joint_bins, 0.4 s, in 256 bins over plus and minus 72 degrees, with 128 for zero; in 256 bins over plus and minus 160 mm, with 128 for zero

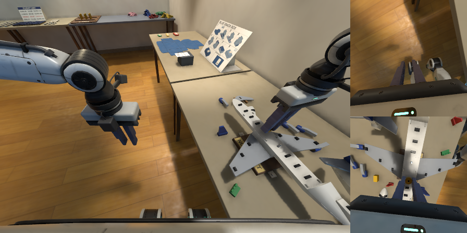R joints 121 70 -114 116 -78 91 -152, 390 -333 141, 0 0 -100, -28 96 0, 23. L joints 121 42 -118 125 106 -73 -106, 356 161 109, 0 0 -100, -2 -100 0, 25. Torso joints 270. Base. Head 0 49. Camera 148 0 477, 66 0 -75, 0 -100 0

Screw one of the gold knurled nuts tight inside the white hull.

126 129 127 129 126 126 128 27 128 128 128 128 128 128 128 50 128 128 128 128 128 128
